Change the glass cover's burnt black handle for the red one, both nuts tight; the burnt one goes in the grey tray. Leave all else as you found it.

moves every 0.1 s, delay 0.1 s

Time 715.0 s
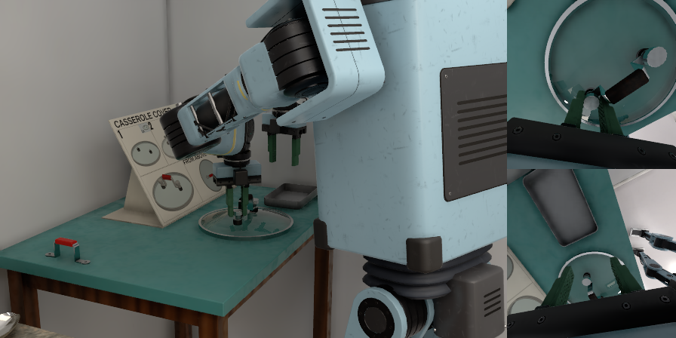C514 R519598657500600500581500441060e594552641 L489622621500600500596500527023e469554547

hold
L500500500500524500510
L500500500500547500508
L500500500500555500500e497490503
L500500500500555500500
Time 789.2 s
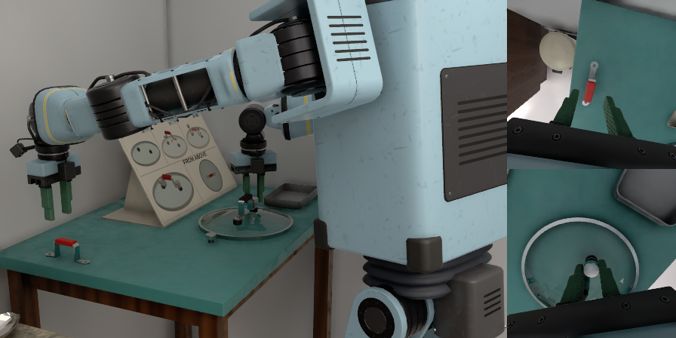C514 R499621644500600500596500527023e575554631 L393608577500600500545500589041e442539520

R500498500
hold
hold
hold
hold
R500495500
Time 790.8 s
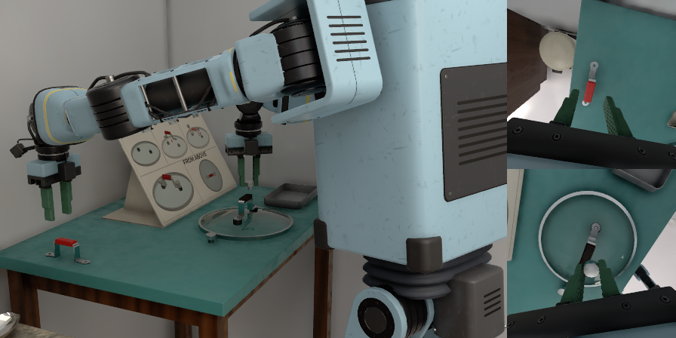C514 R496606629500600500598500518023e574551631 L393608577500600500545500589041e442539520

R493505463500507500500
R492504463500507500500
R492504463500507500500
R492504463500507500500e489505486
R493505463500507501500e489505485
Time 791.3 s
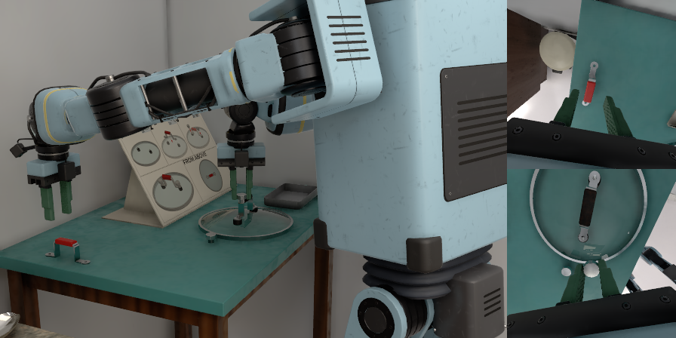C514 R492609609500600500600500504023e568556624 L393608577500600500545500589041e442539520

R493510466500506500500e490508484
R494517471499505500500e491510483
R497527483500503500500
R499532494
R500532499
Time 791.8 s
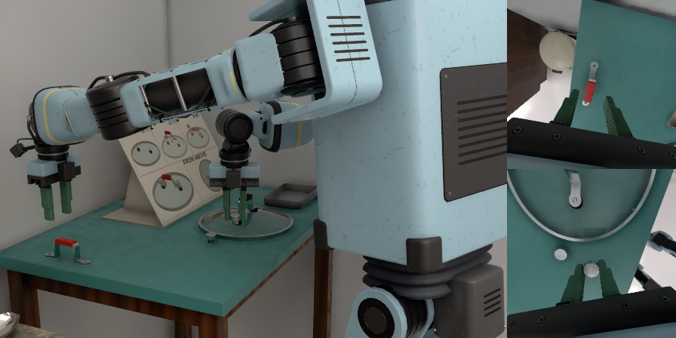C514 R489618595500600500600500495023e563560616 L393608577500600500545500589041e442539520

R500527500
R500519500
R500513500
R500507500
R500503500500501500515
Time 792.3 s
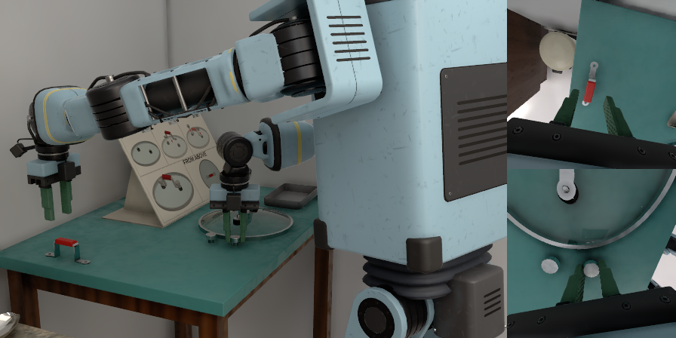C514 R489630595500600500600500495023e563565612 L393608577500600500545500589041e442539520

R500502500
hold
hold
hold
hold
R500488500500502500500
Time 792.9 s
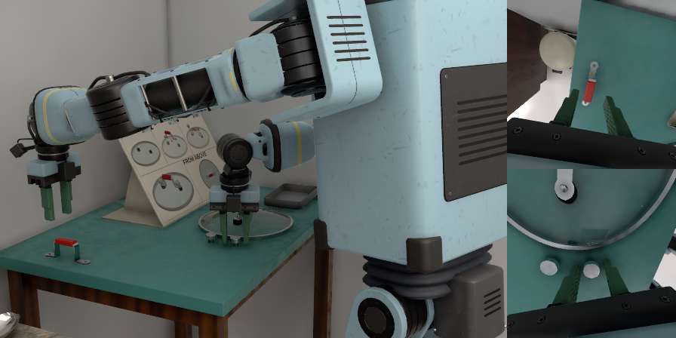C514 R489630594500600500600500494038e563565611 L393608577500600500545500589041e442539520

R500475500500505500500
R500464501500509500500
R501459503500511500500
R502461514500510500500
R502467526500510500503
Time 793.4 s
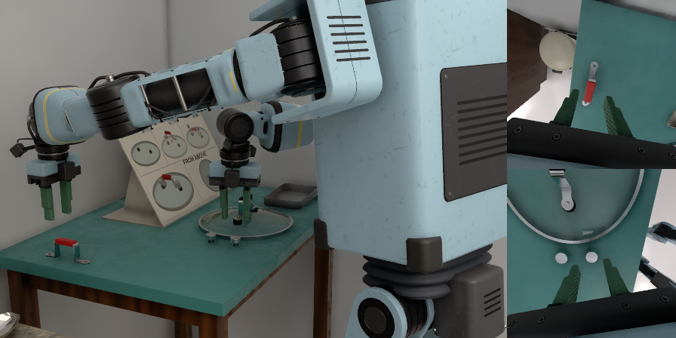C514 R489614596500600500598500481038e564561615 L393608577500600500545500589041e442539520

R504476537499509500500
R505484543499507500500
R505489544500506499500
R504490541501506500500
R503491534500505500500
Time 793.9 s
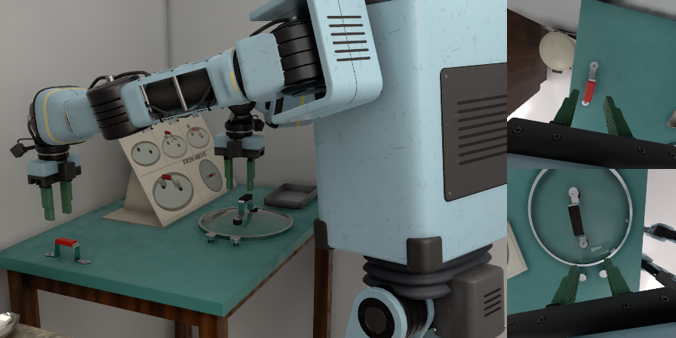C514 R491603617500600500594500467041e567555624 L393608577500600500545500589041e442539520

R503492528500504500500
R503494520500503500500
R502496515500502500500
R501498509
hold
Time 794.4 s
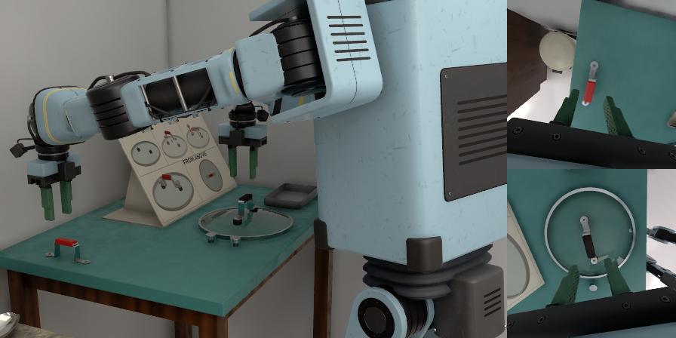C514 R493600629500600500592500461041e570552628 L393608577500600500545500589041e442539520

hold
hold
R501509503
R503519507
R503527508
R502528505
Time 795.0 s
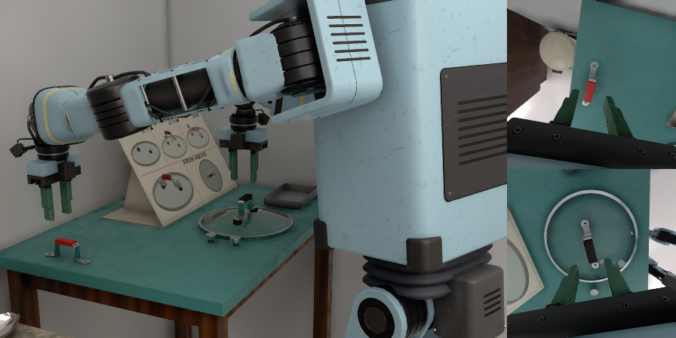C514 R494604631500600500592500461041e571553628 L393608577500600500545500589041e442539520

R501526502
R500521501
R500515500
R500510500
hold
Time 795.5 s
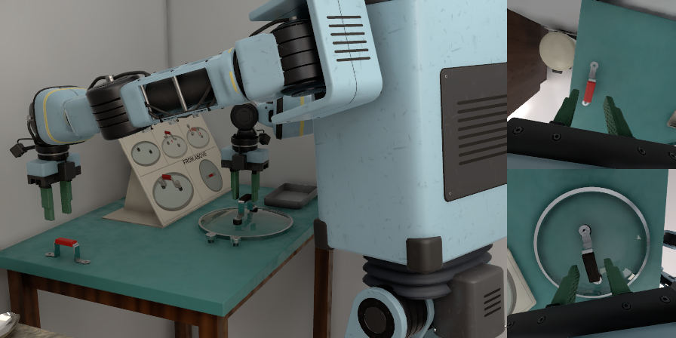C514 R494616632500600500592500461041e571557626 L393608577500600500545500589041e442539520

R500501500
R500500500500500500460
R500500500
hold
hold
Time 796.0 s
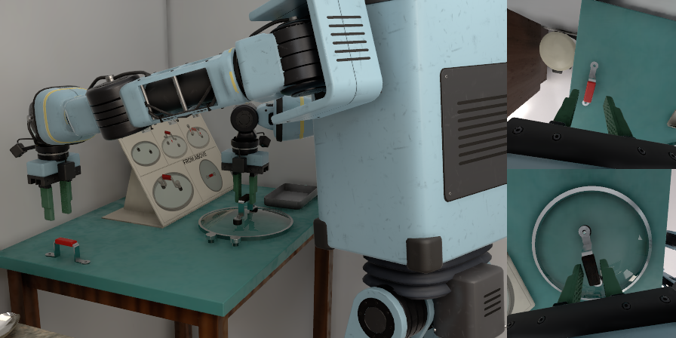C514 R494618632500600500592500461021e571558625 L393608577500600500545500589041e442539520

hold
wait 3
R500497500
R500493500
R500488500
R501485501
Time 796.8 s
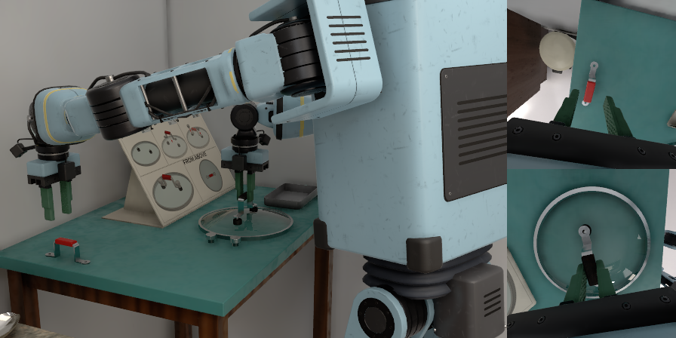C514 R494616632500600500592500461017e571557626 L393608577500600500545500589041e442539520

R505480507500502500500e505490510
R510478516500505500500
R518486529500509500500
R525497539500513500500
R528502544500514500500
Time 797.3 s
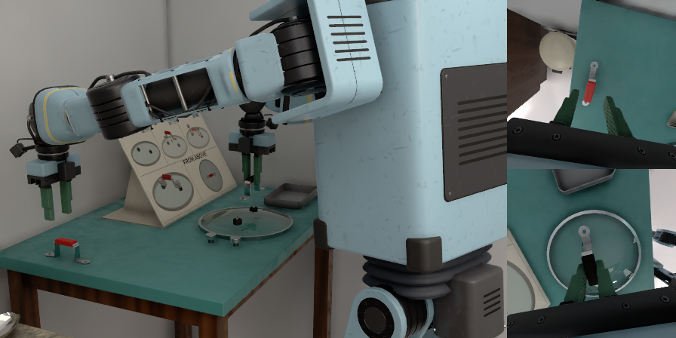C514 R500607641500600500588500452017e575553631 L393608577500600500545500589041e442539520

R528501545500514500500
R527501545500514500500
R527502544500514500500
R526501543500513500500
R525501541501512500500
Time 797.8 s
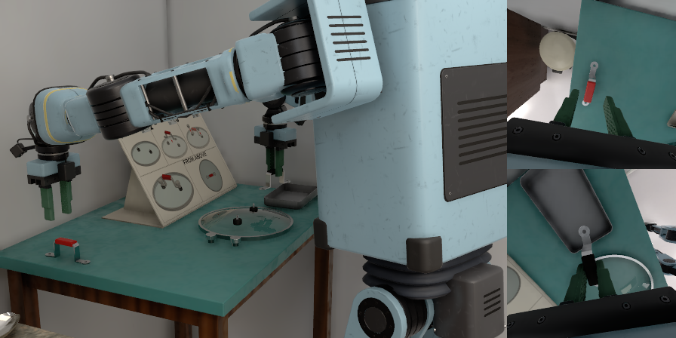C514 R515608665500600500572500431017e587552638 L393608577500600500545500589041e442539520

R522501535501511500500
R518502528500509500500
R514501522500507500500
R510500516500505500500
R505500508
